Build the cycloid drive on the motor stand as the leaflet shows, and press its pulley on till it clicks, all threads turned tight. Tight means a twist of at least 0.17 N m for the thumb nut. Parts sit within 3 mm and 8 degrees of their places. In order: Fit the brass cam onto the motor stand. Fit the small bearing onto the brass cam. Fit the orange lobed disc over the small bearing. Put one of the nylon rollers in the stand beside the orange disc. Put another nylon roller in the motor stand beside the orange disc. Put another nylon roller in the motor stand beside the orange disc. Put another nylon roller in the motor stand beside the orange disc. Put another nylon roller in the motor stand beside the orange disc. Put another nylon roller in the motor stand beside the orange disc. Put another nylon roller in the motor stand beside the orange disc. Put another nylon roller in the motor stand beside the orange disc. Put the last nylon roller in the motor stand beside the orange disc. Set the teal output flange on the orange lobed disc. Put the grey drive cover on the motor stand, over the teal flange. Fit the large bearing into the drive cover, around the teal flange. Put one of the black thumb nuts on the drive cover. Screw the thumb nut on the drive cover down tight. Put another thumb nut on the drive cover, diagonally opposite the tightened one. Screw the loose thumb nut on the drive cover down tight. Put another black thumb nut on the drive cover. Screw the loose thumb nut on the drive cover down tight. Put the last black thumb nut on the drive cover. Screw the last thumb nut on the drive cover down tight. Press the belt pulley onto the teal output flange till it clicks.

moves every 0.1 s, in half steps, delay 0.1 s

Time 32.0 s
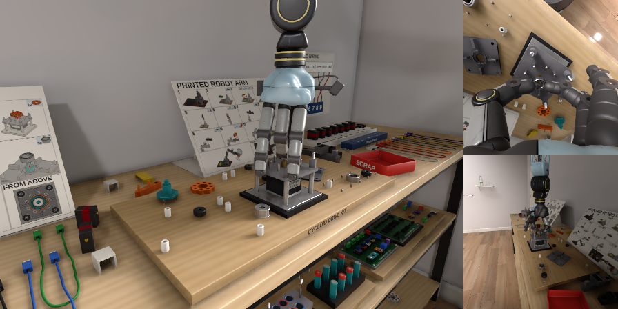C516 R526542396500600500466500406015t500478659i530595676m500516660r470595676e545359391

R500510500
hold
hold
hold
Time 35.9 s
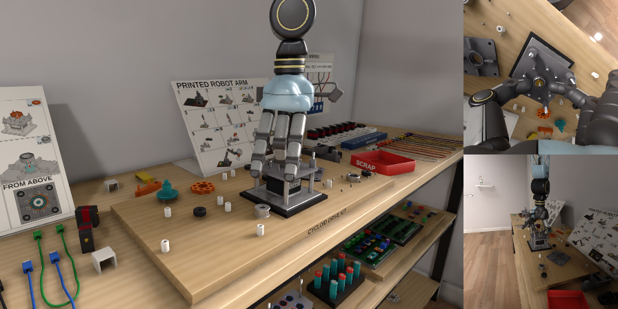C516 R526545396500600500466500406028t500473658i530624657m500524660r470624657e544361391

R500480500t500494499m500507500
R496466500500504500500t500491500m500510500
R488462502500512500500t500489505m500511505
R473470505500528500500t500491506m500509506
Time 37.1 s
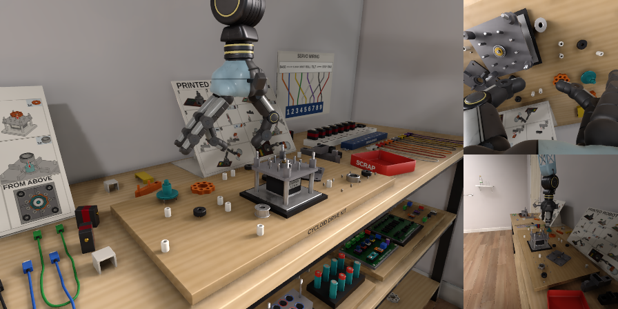C516 R499538401500600500404500472056t500459664i530624657m500539666r470624657e541361381

R419536518501582502500
R427542516501572502500e466578457
R438544515501562502500
R455548508501546502500
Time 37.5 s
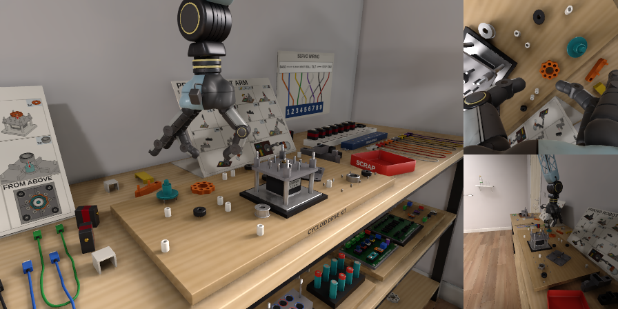C516 R483545404501600500404501527056t500459664i530624657m500539666r470624657e533375371

R472550508501530502500
R487542505501514502500
R495530503
R500514500501500502500
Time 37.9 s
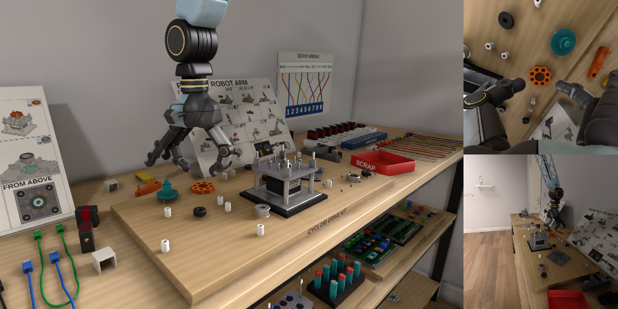C516 R478554405501600500411501545056t500459664i530624657m500539666r470624657e530388368

R501504502501500502500
hold
hold
hold
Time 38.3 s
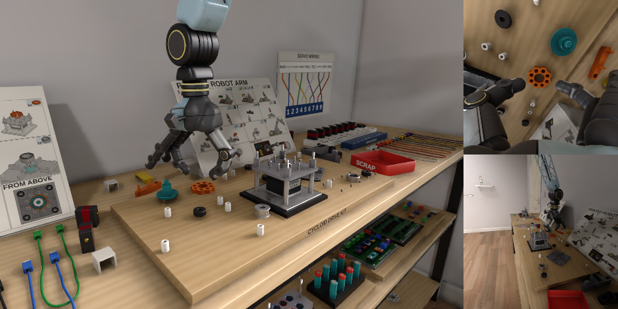C516 R478555406500600500411500545056t500459664i530624657m500539666r470624657e530390368

R502508499
R500518500
R499532498
R499538498500502500500
R502536499
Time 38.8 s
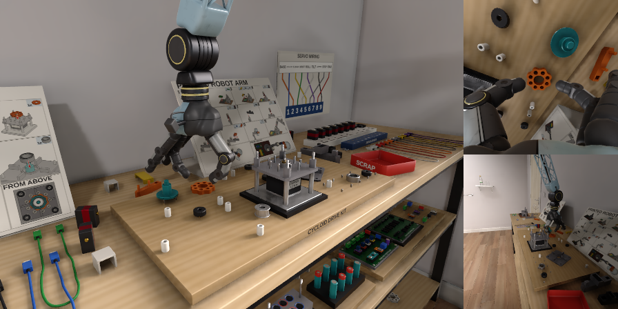C516 R478558405500600500411500545056t500459664i530624657m500539666r470624657e529393369

R500524500
R502512499
hold
hold
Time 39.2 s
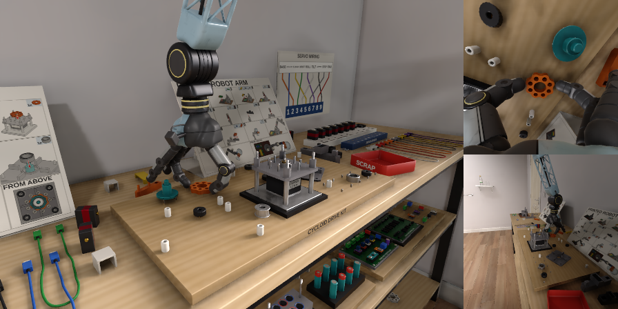C516 R478564405500600500411500546056t500459663i530624657m500538666r470624657e529398369

R500502500t500502498m500498498
R500504500t500505494m500495494
hold
Rt500502499m500500501
Rt500501503i500498502m500496502r500498502
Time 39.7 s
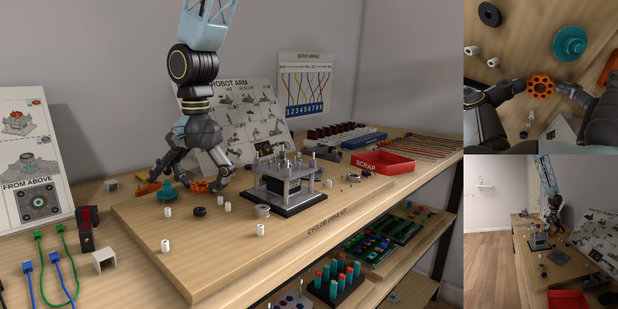C516 R478565405500600500411500546050t500462659i530624657m500536662r470624657e529398369

Rt500504503i500493506m500490500r500493506
Rt500506501m500486496r500493506
Ri500492506m500488496r500492506
Rt500507497i500492506m500488494r500492506
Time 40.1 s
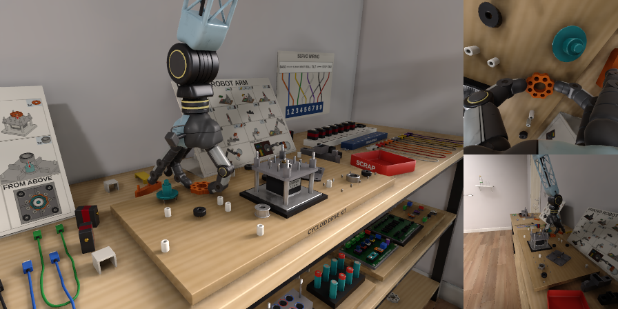C516 R478564405500600500411500546048t500463662i530619662m500534664r470619662e529398369

Ri500492506m500489495r500492506
Ri500492505r500492505
Ri500492505r500492505
Ri500492505r500492505
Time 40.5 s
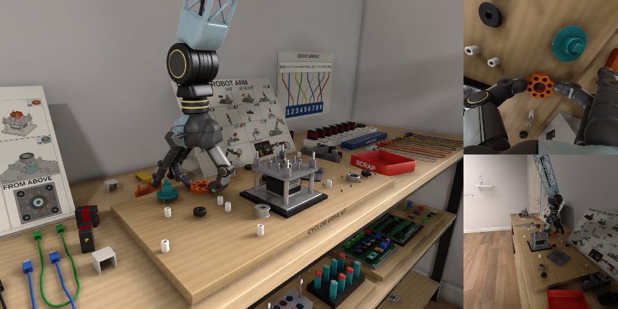C516 R478564405500600500411500546047t500463661i530610669m500533662r470610668e529398369

Rt500505499i500492504m500492497r500492505
Rt500504500i500496502m500493498r500495503
R502498499r500499500
R502486499
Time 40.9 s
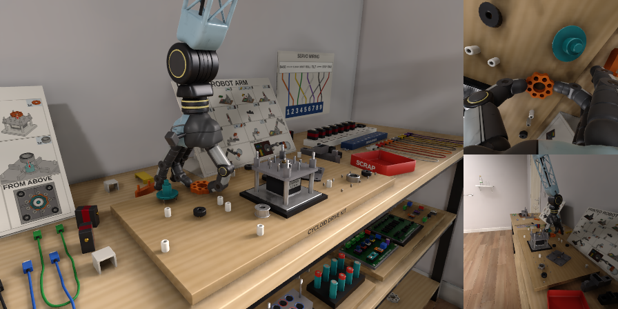C516 R478564405500600500411500546047t500463660i530600674m500533662r470601674e529398369

R506468499t500505498m500493497r500501499
R514444497501504502500
R530422493500508500500t500508495i500499500m500490495r500498501e511418483
R549406490500512500500t500510494i500498501m500489496r500497501
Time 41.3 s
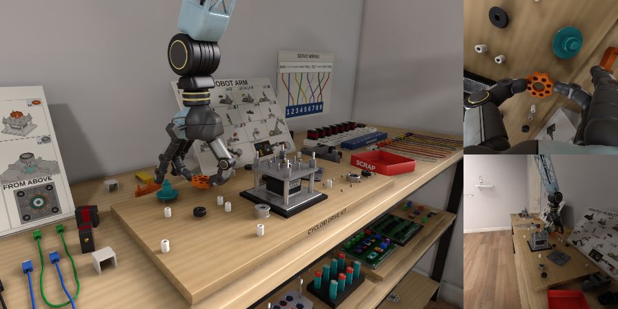C516 R479558405500600500412500547046t500463661i530601674m500532661r470601673e530391369

R568402487499516498500i500497501m500489496r500496502
R585408485499520498500i500496502r500496502
R599426482499524498500
R612448477499528498500
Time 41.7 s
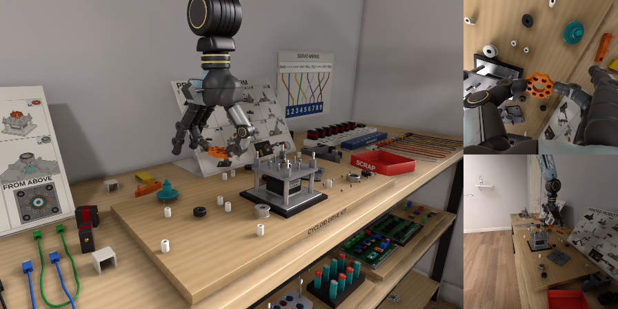C516 R491539402499600500417499556046t500463660i530598675m500532660r470598675e535369367

R617472477499528498500
R613490479499528498500
R595508482501524497500
R570526486498516496500i500499500r500498501
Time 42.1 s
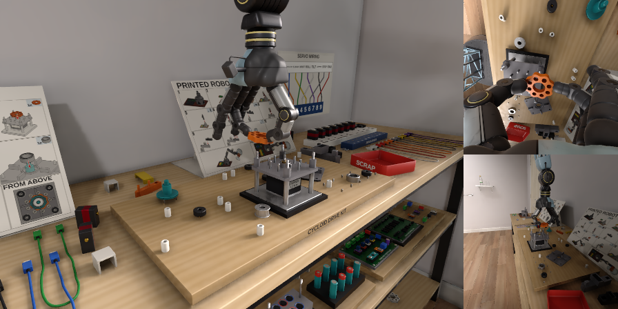C516 R514532398499600500429499571046t500463660i530596676m500532660r470596676e542354372

R542536489498510496500
R521536496
R508524498
hold
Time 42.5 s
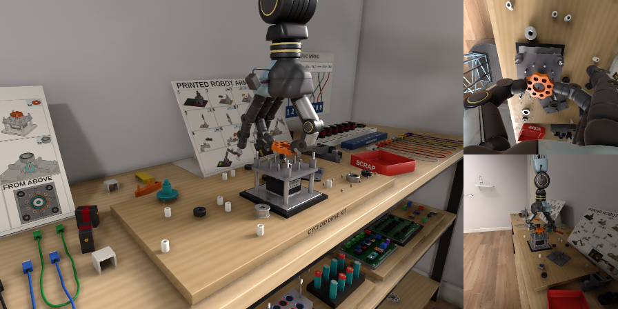C516 R524538396500600500436500577046t500463660i530595676m500532660r470595676e542357378

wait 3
R500500500
hold
hold
R499502498500490500500
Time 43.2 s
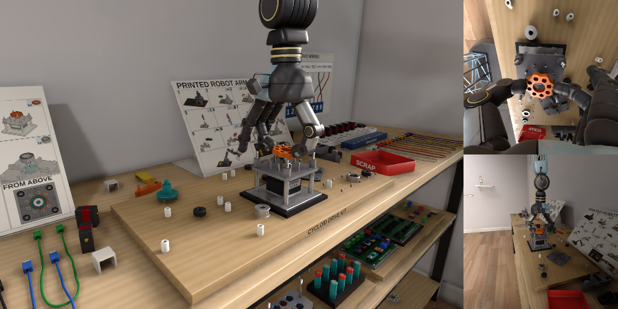C516 R524540396500600500436500577046t500463660i530595676m500532660r470595676e542358379

R498506496500482500500m500490498
R498512496500486500500
R500518500
R501520502
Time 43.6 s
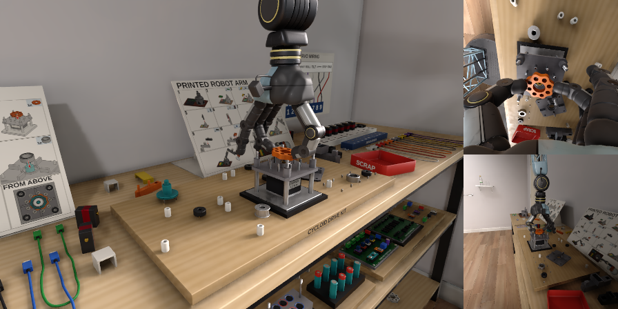C516 R524541395500600500430500571046t500463660i530595676m500533661r470595676e541359379

R501518502
hold
R502504499501498502500
hold
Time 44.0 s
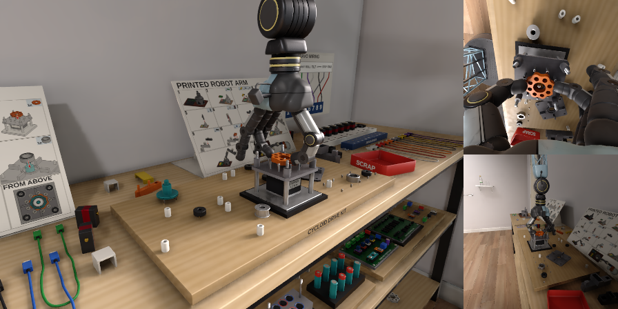C516 R524544396501600500430500571046t500464659i530595676m500533661r470595677e540362380

hold
R498504501
hold
hold
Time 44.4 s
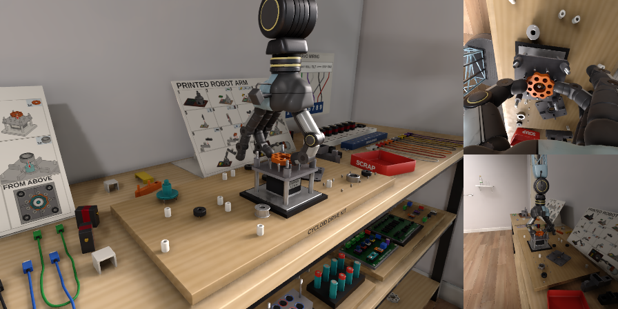C516 R524544396500600500430500571047t500464659i530595676m500533661r470595677e541361381

hold
R502504499
R503504496
hold
R503504496
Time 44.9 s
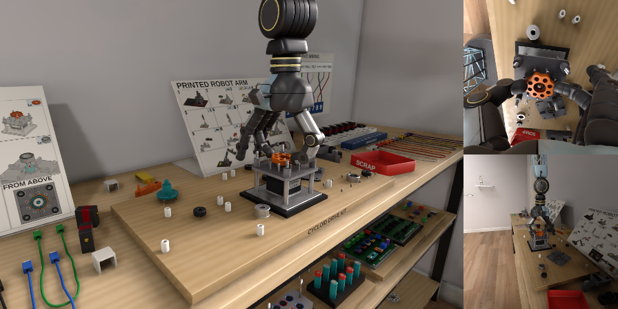C516 R524544395500600500430500571047t500464659i530595676m500534661r470595677e541361381

R501504497
R500504500
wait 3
R500500500
R500498500500500500500
R502498499496504500500t500509496m500487496
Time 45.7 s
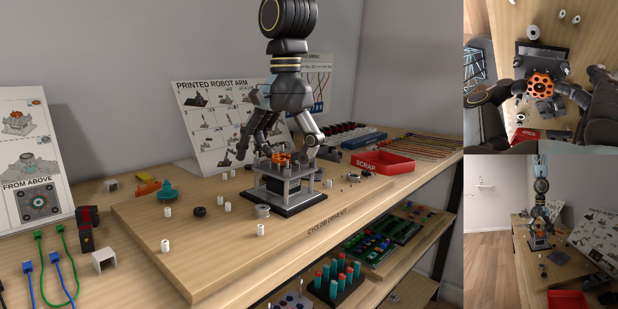C516 R524544395500600500430500571047t500464659i530595676m500534661r470595677e541361381

R504498500492508497500
hold
R503500501497502499500
R500502500
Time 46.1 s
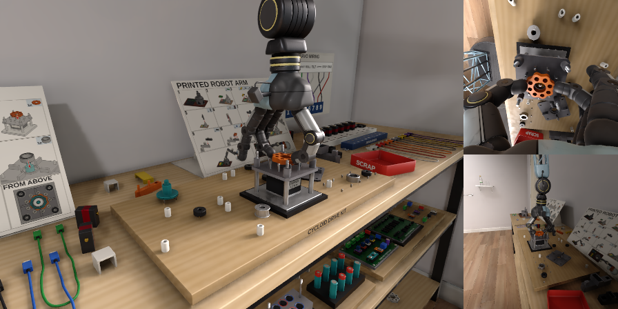C516 R524544396501600497433503574047t500464659i530595676m500534661r470595677e541361383

R501504502
R500504500
R500504500
hold
